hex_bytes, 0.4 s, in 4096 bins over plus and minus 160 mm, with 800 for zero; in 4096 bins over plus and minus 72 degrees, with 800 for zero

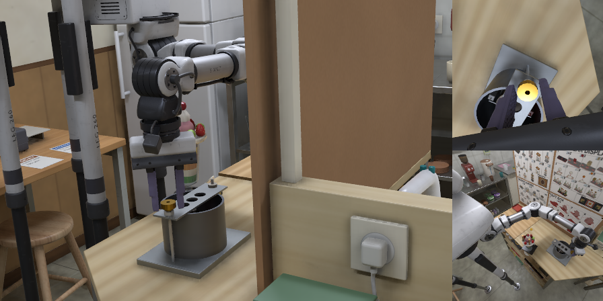R -128 422 1083, 0 100 -1, -99 0 -15, 33. Base. Camera 551, -2 29 96, 100 6 0

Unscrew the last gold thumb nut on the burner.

7FE7FF7FC7FC803985FFE800800800
